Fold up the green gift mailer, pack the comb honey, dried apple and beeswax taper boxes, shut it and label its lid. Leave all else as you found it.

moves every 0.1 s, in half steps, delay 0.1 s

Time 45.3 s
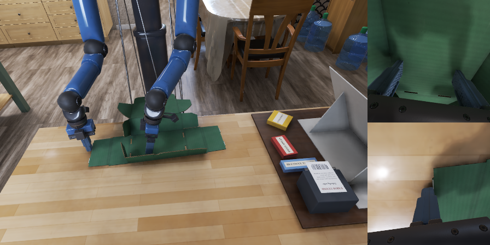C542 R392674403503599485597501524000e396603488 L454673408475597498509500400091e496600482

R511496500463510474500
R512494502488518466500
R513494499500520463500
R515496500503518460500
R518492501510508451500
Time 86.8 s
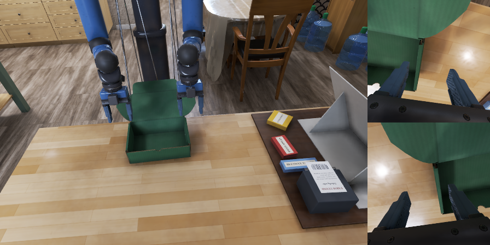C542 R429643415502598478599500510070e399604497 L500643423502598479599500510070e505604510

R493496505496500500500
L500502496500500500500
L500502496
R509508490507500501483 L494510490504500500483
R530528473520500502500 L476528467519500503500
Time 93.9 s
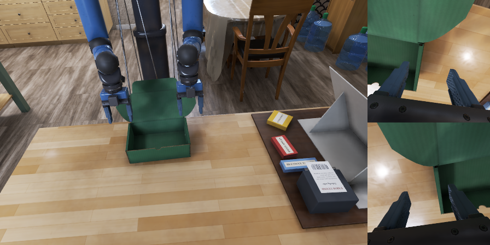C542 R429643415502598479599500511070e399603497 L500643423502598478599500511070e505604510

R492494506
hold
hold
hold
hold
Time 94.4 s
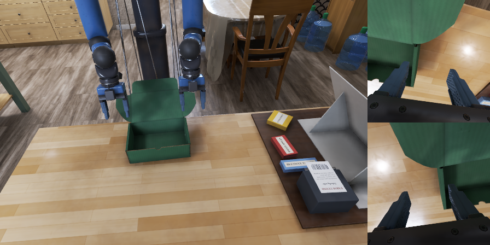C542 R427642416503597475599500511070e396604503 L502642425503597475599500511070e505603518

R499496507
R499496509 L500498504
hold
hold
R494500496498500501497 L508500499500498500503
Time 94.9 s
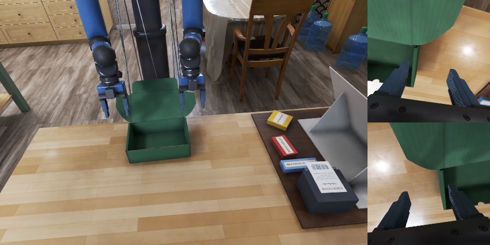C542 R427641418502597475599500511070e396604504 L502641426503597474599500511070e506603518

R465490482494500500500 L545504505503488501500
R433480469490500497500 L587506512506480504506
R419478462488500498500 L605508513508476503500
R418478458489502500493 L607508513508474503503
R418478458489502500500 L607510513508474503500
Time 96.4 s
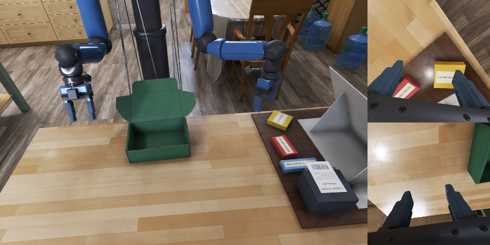C542 R399634404504593462599500510060e397604503 L576648434501600495574502567091e519601492

L598506512507478501500
L559502508505484502500
L520500502502494499500
hold
hold
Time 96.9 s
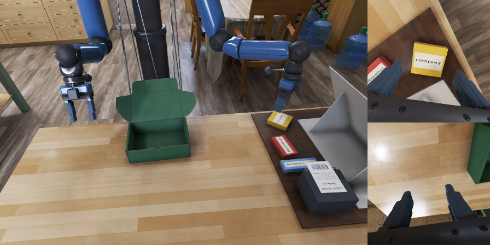C542 R400634404504593462599500510060e397604503 L596649436500600500562500578094e533596485

hold
hold
R504498498 L501502497
R503498497 L500502496
hold
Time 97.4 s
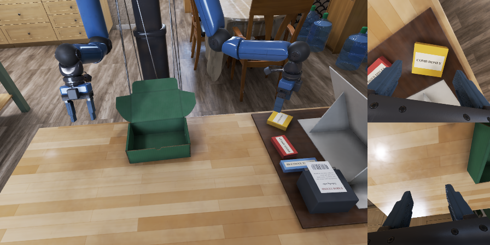C542 R400634404504593462599500510060e397604503 L596649436500600500563500578094e533596485

hold
hold
L508540494500498500500
R500500500 L516580491501496502500
L513580495
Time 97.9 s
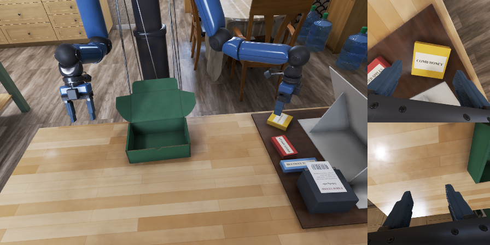C542 R399634404504593462599500510060e397604502 L596653435500600500562500578094e533596484

L507562497
L502550499
L498542501
L498524501
hold
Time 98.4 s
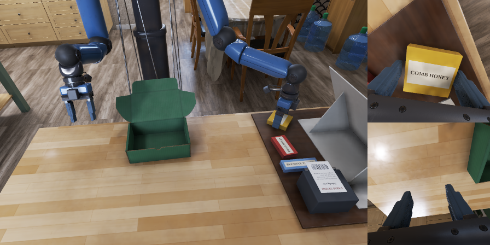C542 R400634404504593462599500510060e397604502 L598671434499600500561500579094e537594481

L500500500
L500500500500500500496
hold
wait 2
L500500500500500500496
hold
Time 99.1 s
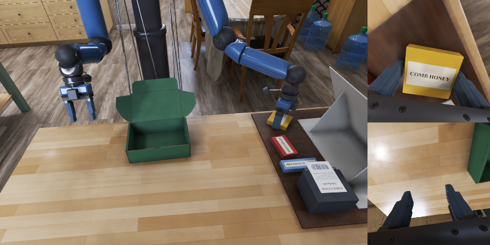C542 R400634404504593462599500510060e397604502 L598671434500600500561500579090e537594481

L500500500500500500496
hold
L500498500500500500496
hold
L500494500500500500496
L500470500
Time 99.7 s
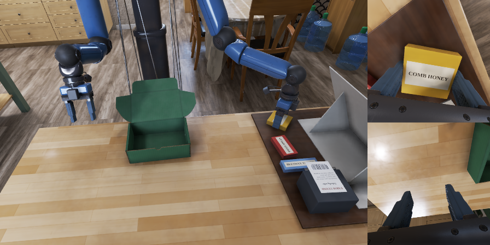C542 R400634404504593462599500510060e397604502 L598671434499600500561500579084e537594481

L500442500
L500420500
L498408501
L498402501
L500408500
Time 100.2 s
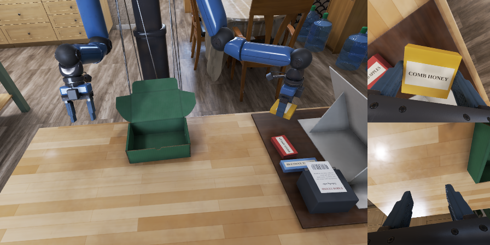C542 R400634404504593462599500510060e397604502 L598655434500600500561500579084e535595483

L502444499
hold
L501498502
hold
L491498499499500498500
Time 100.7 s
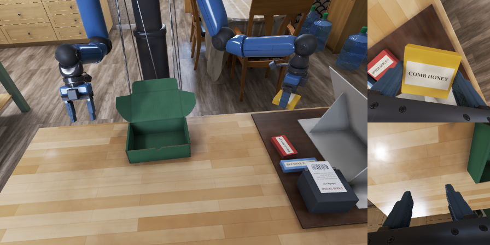C542 R400634404504593462599500510060e397604502 L598642434499600500561500579084e536595482

L456498492497508497500
L418496484495516498500
L402494482494518496500
L399494481494518496500
L400494483492518497500
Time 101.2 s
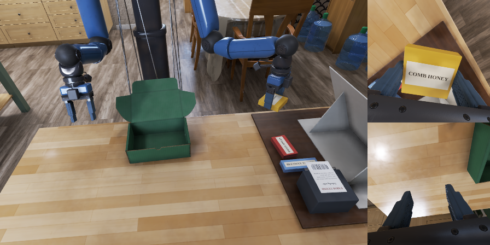C542 R400634404504593462599500510060e397604502 L581642431503600496570501572084e525599487

L400496483493520499500
L402496482493520499500
L401496480492518497500
L401496480494518496500
L400494483495520498500
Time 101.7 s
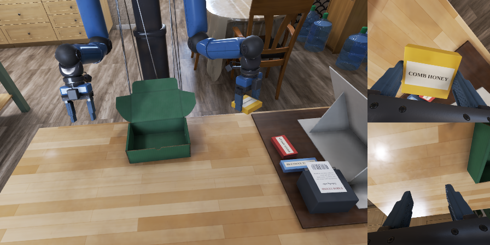C542 R400634404504593462599500510060e397604502 L553641426505599489582503558084e511603497

L400494483493520499500
L399496481492518497500
L401496480492518497500
L401496480493520499500
L399494481493520499500
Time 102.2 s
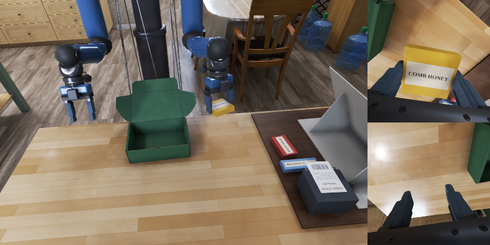C542 R400634404504593462599500510060e397604502 L525639421506598482591502542084e505604506

L399494481493518499500
L398494479492518497500
L398496479494520496500
L399496481495520498500
L401494480493518499500
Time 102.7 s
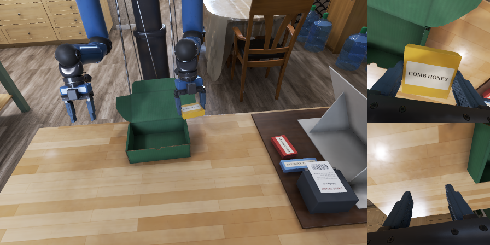C542 R399634404504593462599500510060e397604502 L497638416505597475597501524084e505604507

L398494479493518499500
L406496480495518498500
L441496487495512498500
hold
L499498498
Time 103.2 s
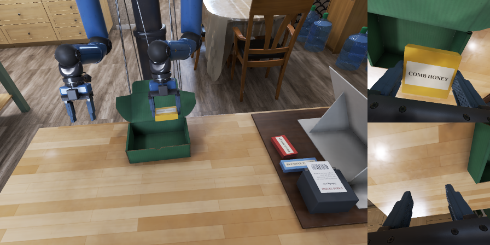C542 R399634404504593462599500510060e397604502 L476637412504595470599499511084e503603501

L502498499501500502500
hold
hold
L500516494515500500500
L501532487529500503500
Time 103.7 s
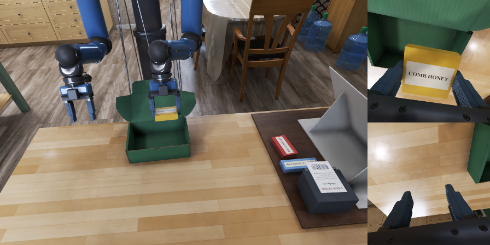C542 R400634404504593462599500510060e397604502 L476638412503596471599500510084e503603501

L502542484534500503500
L500552485534500503500
L500570489525500503500
L500586496514500503500
L500592500
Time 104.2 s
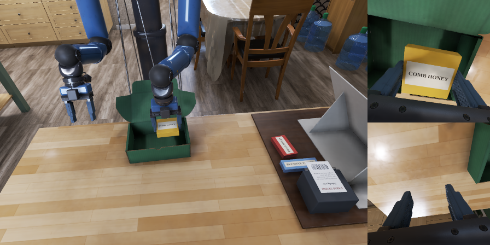C542 R399634404504593462599500510060e397604502 L476654408500600499599500510084e499601486

L500588500500500500500
L501568502
L501544502498500501510
L500520500
hold
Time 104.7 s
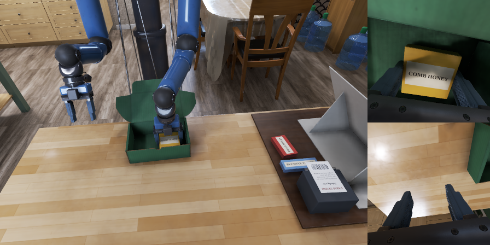C542 R399634404504593462599500510060e397604502 L476672408500600500599500510084e498600484

L498500501
L499494503
L500468500
L500438500
L500426500
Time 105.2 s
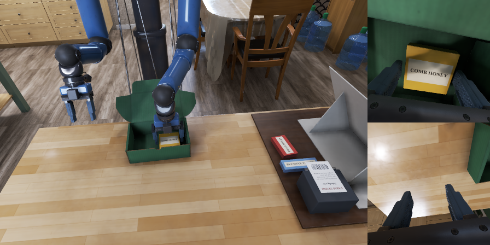C542 R399634404504593462599500510060e397604502 L476670408500600500599500510094e498601484

L501424502
L500424500
L500430500
L500456500
hold
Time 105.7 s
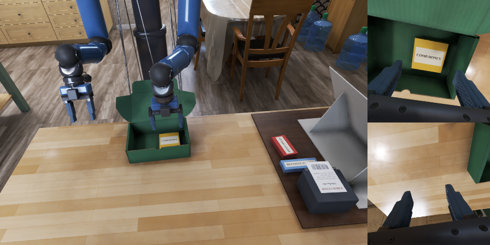C542 R399634404504593462599500510060e397604502 L476648408500600500599500510094e498601485

hold
L500500500
L506498500
L544494497500498500500
L584490494
L601488493
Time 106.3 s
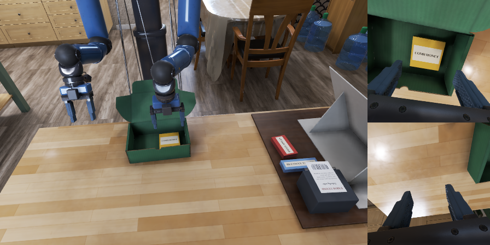C542 R399634404504593462599500510060e397604502 L480647408500600500599500511094e499601485

L603488492500498500500
L601488493
L601486493501498497500
L601486493
L602488491499498498497
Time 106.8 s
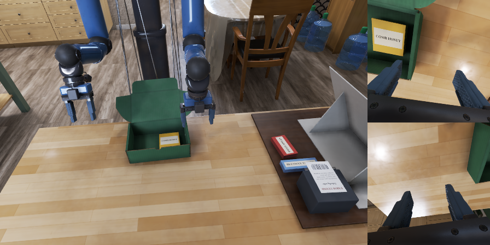C542 R400634404504593462599500510060e397604502 L508644406499600500599501513094e506601484

L603488492
L601488493500496500500
L601486493
L601486493
L601488493501498497500
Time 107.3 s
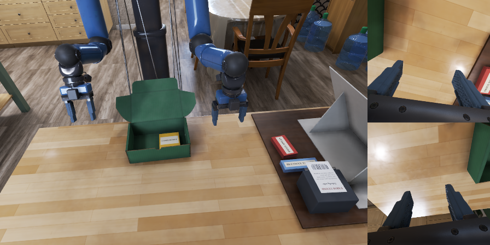C542 R400634404504593462599500510060e397604502 L533641404499600500599501515091e514599478

L601488493
L601486493499498498500
L600486491499498498497
L600486491499498498500
L601486493500498500500
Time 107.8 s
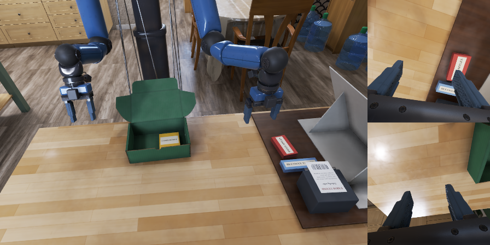C542 R399634404504593462599500510060e397604502 L564637401500600500599500516091e526593469

L601486493500498500500
L595488494499498498500
L557492496
L517496499
hold
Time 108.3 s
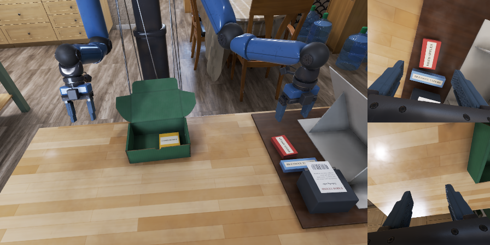C542 R400634404504593462599500510060e397604502 L589634399500600500598500518088e540584461

hold
hold
hold
hold
hold
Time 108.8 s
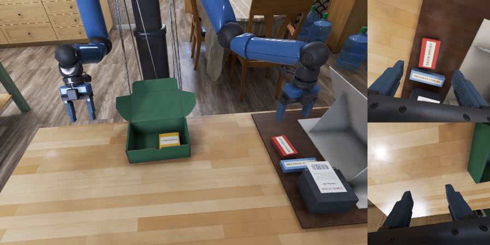C542 R399634404504593462599500510060e397604502 L589634399500600500598500518088e540584462

R500510500e500510500 L500510500e500510500
R500526500e500526500 L500526500e500526500
R500540500e501538502 L500540500e500538500
R500548500e499540503 L500546500e500542500
R500548500e499540503 L500548500e500542500
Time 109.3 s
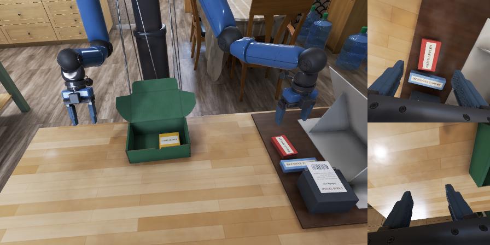C542 R400638404504593462599500510060e397608503 L589638399500600500598500518088e540589462

R501540502e500540500 L500540500e500540500
R499526503e501540497 L500526500e502538499
hold
hold
hold
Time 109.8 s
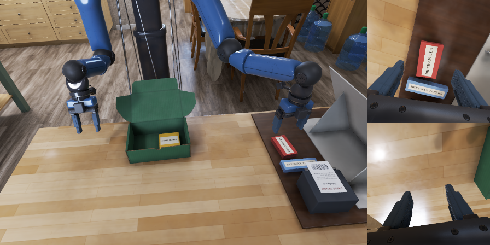C542 R400649404504593463599500510060e397618503 L589649399500600500598500518088e540598461

hold
hold
L503542490500498500500
L507582480
L506582482500498500500
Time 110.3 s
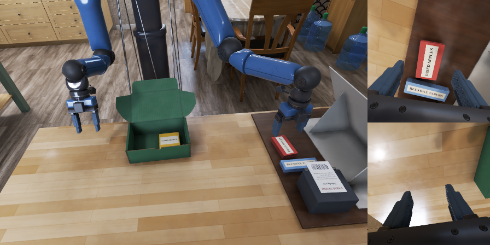C542 R399648404504593462599500510060e397618503 L589655398500600500598500519088e540597461

L503566490
L501554497
L500544500
L500524500
R500500500 L500506500
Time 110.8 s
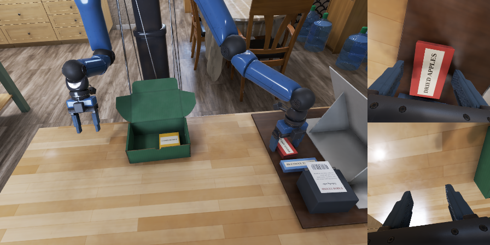C542 R400648404504593462599500510060e397618503 L590670396500600501598500519088e542594457

hold
L500500500500500500496
hold
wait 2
L500498500500500500496
hold
